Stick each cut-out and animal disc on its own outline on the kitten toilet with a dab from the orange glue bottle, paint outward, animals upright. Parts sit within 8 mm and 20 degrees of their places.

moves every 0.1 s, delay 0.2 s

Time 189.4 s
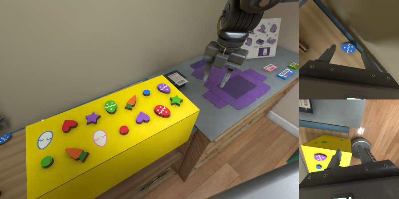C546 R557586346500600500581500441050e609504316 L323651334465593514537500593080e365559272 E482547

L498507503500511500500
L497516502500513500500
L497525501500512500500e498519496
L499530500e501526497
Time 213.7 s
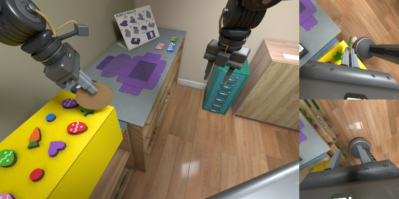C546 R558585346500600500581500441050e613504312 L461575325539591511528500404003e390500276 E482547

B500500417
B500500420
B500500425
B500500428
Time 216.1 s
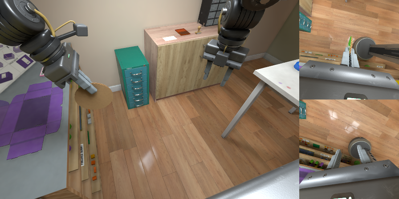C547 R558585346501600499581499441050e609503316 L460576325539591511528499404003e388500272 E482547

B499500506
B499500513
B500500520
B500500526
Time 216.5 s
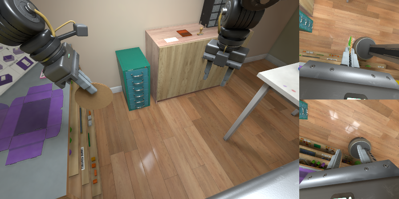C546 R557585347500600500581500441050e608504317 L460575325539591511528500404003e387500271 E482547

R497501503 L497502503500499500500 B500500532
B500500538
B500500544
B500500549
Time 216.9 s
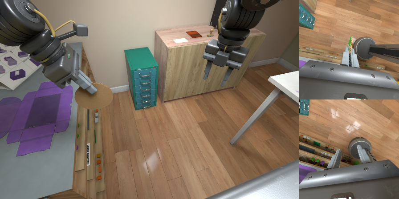C547 R557585346500600500581499441050e608503317 L460576325539591512529500404003e387500269 E482547

L499500499 B500500555
B500500560
R499500501 B500500564
B500500569
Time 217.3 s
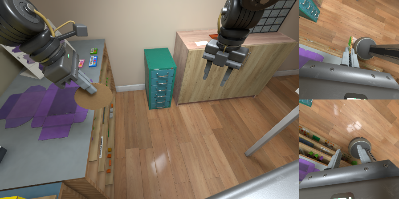C546 R557585346500600500581500441050e607504318 L460575325539591512529500404003e386500269 E482547

R499499499 L499499499 B500500572
B500500577
B500500580
B500500582
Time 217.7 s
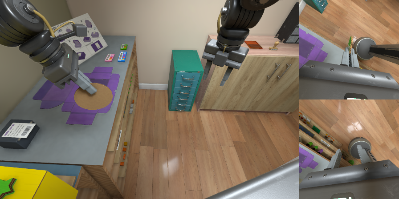C546 R557585347500600500581500441050e606503319 L460575325539591512529500404003e386500268 E482547

B500500584
B500500586
B500500588
B500500589
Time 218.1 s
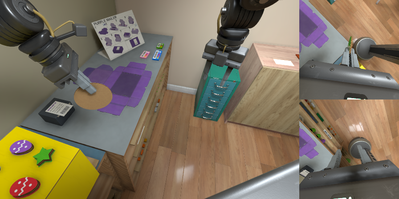C546 R557585347500600500581499441050e606503319 L460575325539591512529500404003e386500267 E482547

B500500589
B500500589
B500500589
B500500587
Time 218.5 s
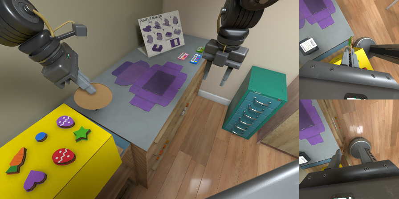C546 R557585347500600500581499441050e606503319 L460575325539591512529500404003e386500267 E482547

B500500586
B500500585
B500500581
B500500580
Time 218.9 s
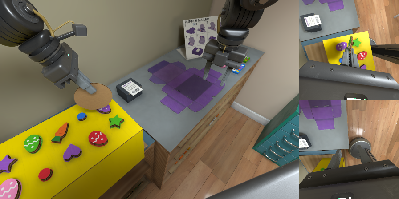C546 R557585347501600500581499441050e606503319 L460575325539591512529500404003e386500268 E482547

B500500575
B500500573
B500500569
B500500563
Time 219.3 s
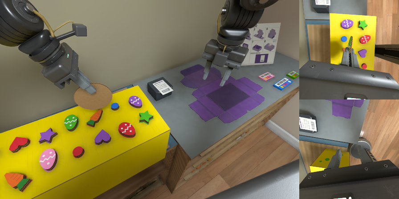C546 R557585347501600500581499441050e606503319 L460575325539591512529500404003e386500268 E482547

B500500559
B500500554
B500500547
B500500542
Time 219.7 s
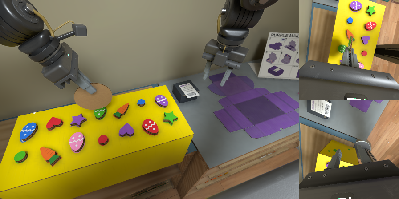C546 R557585347501600500581499441050e607503318 L460575325539591512529500404003e387500269 E482547

B500500537
R501500499 L501500500 B500500531
L501500500 B500500524
B500500518
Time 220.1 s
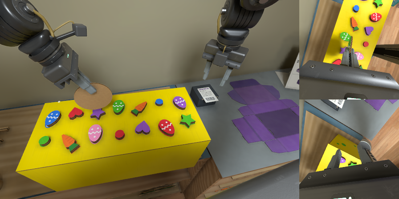C546 R557585347501600500581499441050e608503317 L460575325539591512529500404003e387500270 E482547

R502500500 L502499500 B500500511
B500500505
hold
hold
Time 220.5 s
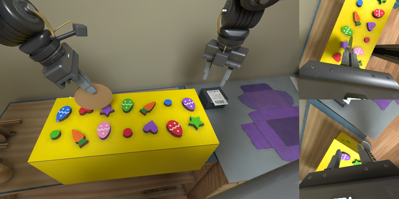C546 R557585346501600500581499441050e610504316 L460575325539591512529500404003e388500272 E482547

hold
hold
R495500501500498500536
R488500504500495502500
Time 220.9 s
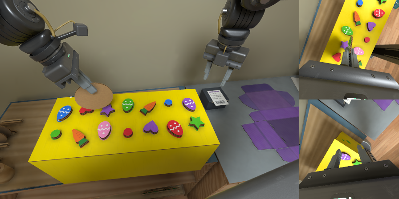C546 R557585346500600500581500441050e609504316 L460575325539591512529500404003e388500272 E482547

R471500509498489505500
R454500514496482508500
R441500517494477512500
R435500518491475515500e461505524
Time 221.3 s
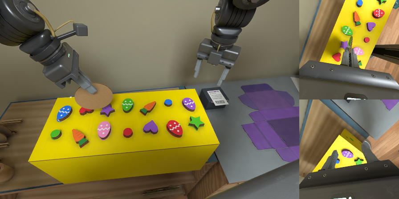C546 R547585350495600497589503454086e602504320 L460575325539591512529500404003e387500272 E482547

R435504517489475515500e454508525
R436510517488474514500
R437524516487474513500
R437537517487476513500
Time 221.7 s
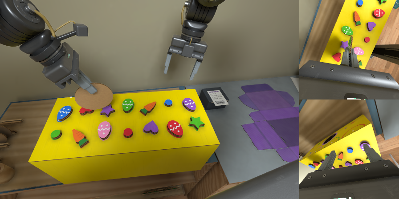C546 R521587357480595477598517486086e583507331 L460575325539591512529500404003e388500272 E482547

R438547517486481512500
R441550516486487511500
R453551510486491511500
R469549503486494510500
